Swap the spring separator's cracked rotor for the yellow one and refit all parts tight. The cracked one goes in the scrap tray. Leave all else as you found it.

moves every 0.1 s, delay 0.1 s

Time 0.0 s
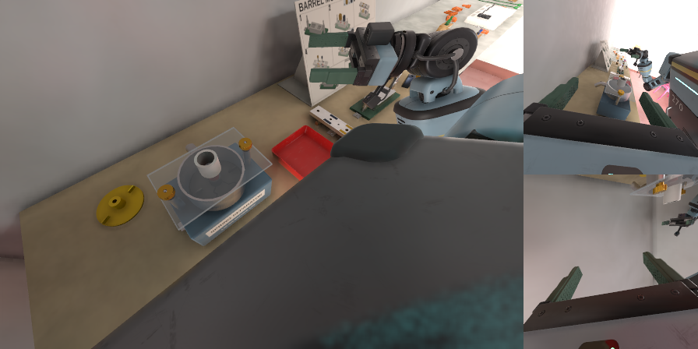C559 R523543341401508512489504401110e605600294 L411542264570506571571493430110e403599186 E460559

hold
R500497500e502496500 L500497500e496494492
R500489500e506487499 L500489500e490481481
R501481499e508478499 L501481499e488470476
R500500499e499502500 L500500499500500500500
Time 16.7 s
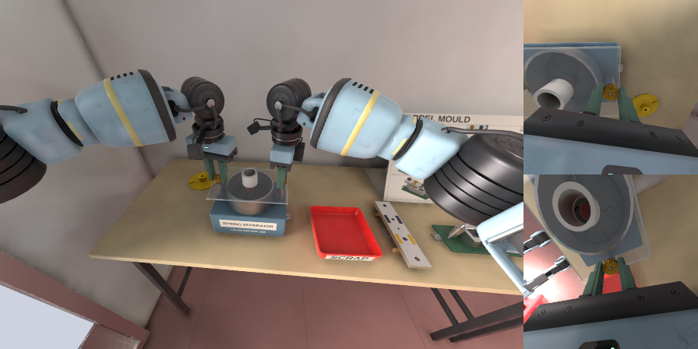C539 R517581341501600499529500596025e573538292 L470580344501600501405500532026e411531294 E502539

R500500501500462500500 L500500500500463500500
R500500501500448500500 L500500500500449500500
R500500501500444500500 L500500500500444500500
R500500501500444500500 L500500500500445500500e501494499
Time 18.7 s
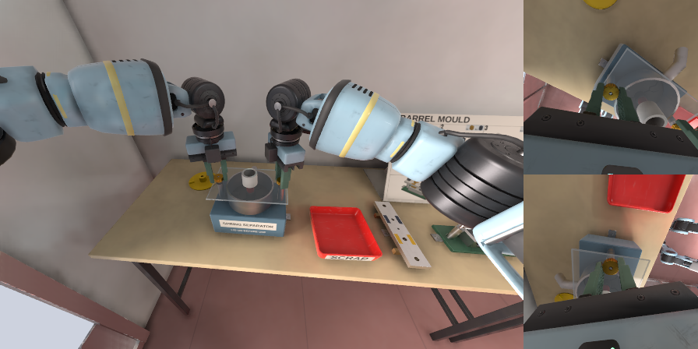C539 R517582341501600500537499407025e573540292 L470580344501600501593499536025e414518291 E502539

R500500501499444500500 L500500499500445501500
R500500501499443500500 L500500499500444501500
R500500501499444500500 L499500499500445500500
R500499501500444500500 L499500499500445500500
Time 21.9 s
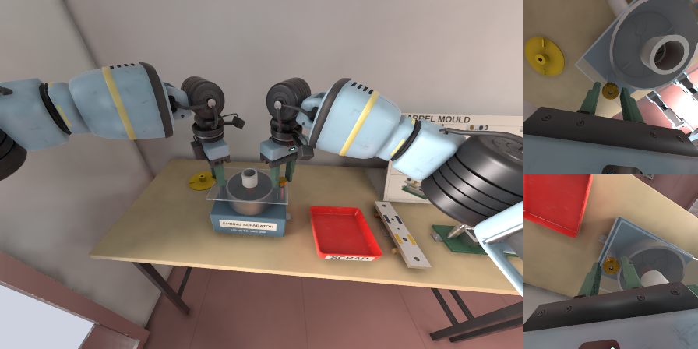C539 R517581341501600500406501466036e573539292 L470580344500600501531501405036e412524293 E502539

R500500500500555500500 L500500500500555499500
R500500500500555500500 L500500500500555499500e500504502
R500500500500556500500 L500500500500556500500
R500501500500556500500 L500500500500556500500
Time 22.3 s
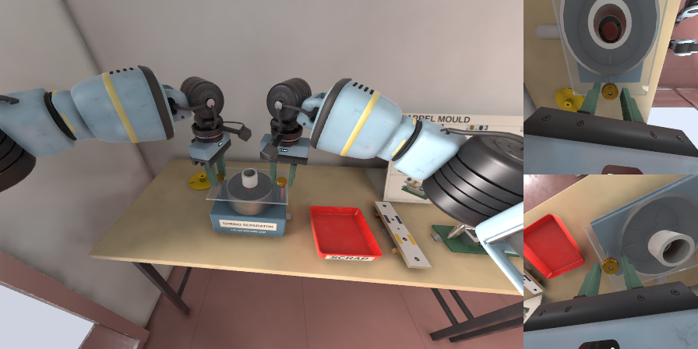C539 R517581341501600500407501538036e573539292 L470580344501600501460501408036e411526293 E502539

R500501500500556499500 L500501500500556500500
R500500500500555499500 L500500500500555500500
R500499500500555500500 L500500500500555500500e501501501
R500500500500556500500 L500500500500556500500
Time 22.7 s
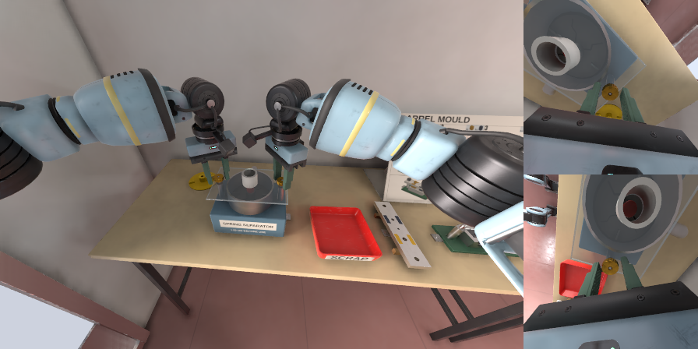C539 R517582341501600500476501597036e573538292 L470580344501600501402501478036e411529293 E502539

R500500500500545500464 L501499500500545500464
R500501500500525500500 L500501500500525500500
R500500500
R500500501501498500500 L500500500500498500500
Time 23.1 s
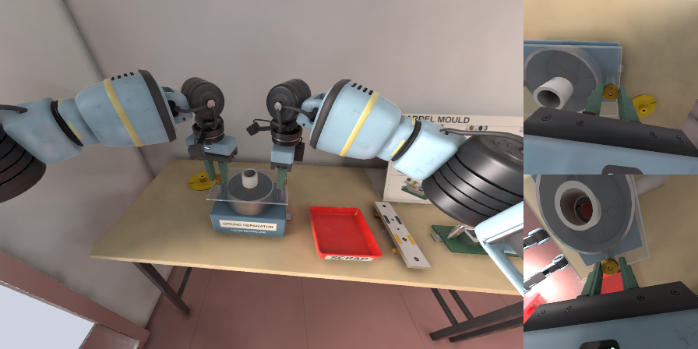C539 R517582341501600499529500596026e573539292 L470580344501600501405500531025e411530294 E502539

R500500501500483500500 L500500500500483500500
R500500501500463500500 L500500500500463500500
R500500501500449500500 L500500500500449500500
R500500501500444500500 L500500500500445500500e501494499
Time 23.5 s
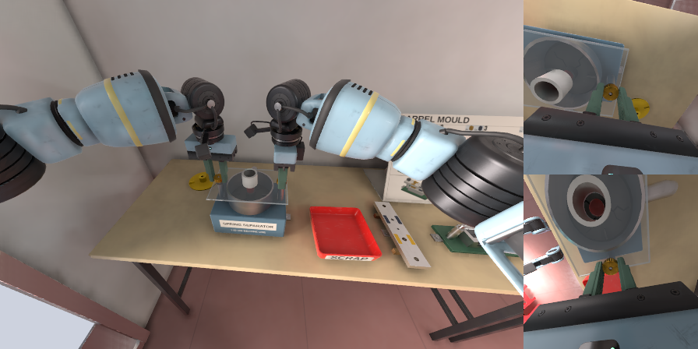C539 R517582341501600500492501600025e573539292 L470580344501600501400501494025e411530294 E502539

R500500501500444500500 L500500500500445500500
R500500501500444500500 L499500500500444500500
R500500501500444500500 L499500500500444500500e501493499
R500500501499444500500 L499500500500445500500
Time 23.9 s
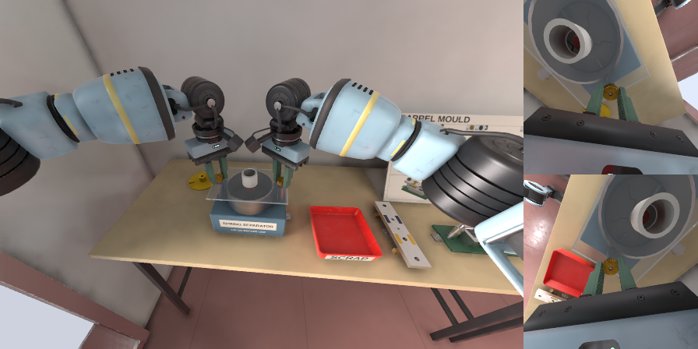C539 R517581341501600500421501561025e573539292 L470580344501600501438501422025e411527293 E502539

R500500501499444500500 L499500500500445500500
R500500501499445500500 L499500499500445500500
R500500501500444500500 L499500499500444500500e502492499
R500500501500444501500 L499500499500444500500
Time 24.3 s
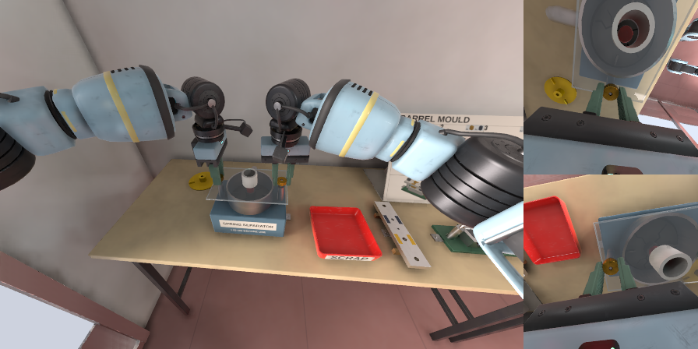C539 R517582341502600500402501482025e573539292 L470580344501600501516501401025e412524293 E502539

R500500501500444501500 L499500499500444500500
R500500501500444501500 L499500499500445500500
R500500501499444501500 L499500499500445500500e502491498
R500500501499444500500 L499500498500444500500
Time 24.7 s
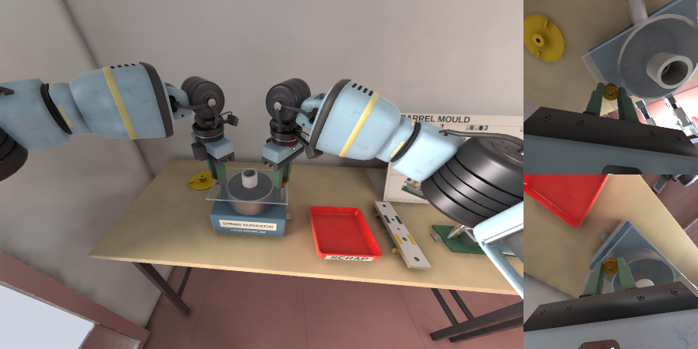C539 R517581341501600500448501415025e573539292 L470580344501600501584500446025e413521292 E502539

R500500501500444500500 L499500498499444501500
R500500501500444500500 L499500498499445501500
R500500501499444500500 L500500498499445500500e504491498
R500499501499444500500 L500500498499445500500
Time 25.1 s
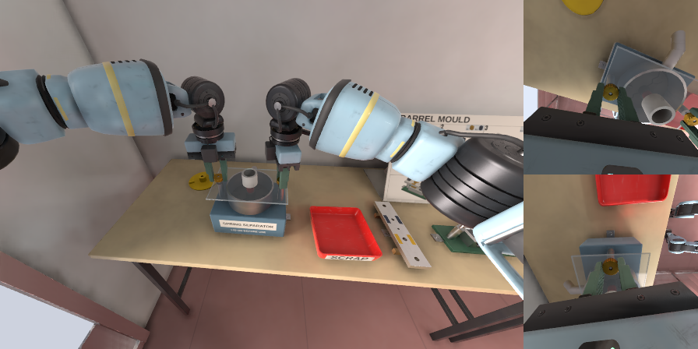C539 R517581341501600500518500402025e573540292 L470580344501600501599499516025e413519291 E502539

R500499501499444500500 L500500498499444500500
R500499501499444500500 L500500498499444500500
R500499501499444500500 L500501498499445501500
R500499501500444500500 L500501498500445501500e506489497
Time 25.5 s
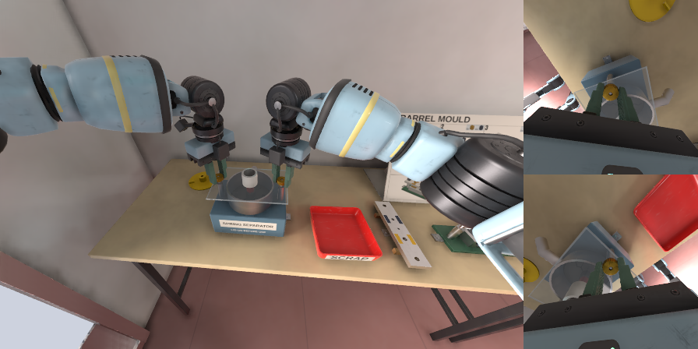C539 R517581341501600500585499448025e573540292 L470580344501600501554498584025e415515290 E502539

R500499501500444500500 L500501498500444500500
R500499501499444500500 L500501499499445500500
R500499501500457500500 L500501499499457500500
R500499501500479500500 L500501499500479500500
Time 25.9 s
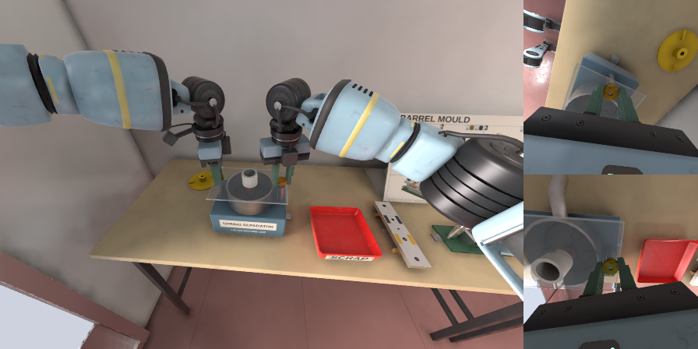C539 R517581341501600500593499536025e573540292 L470580344501600501466499594025e418511289 E502539

hold
hold
R500500501500500500511 L500501499499500500511
hold
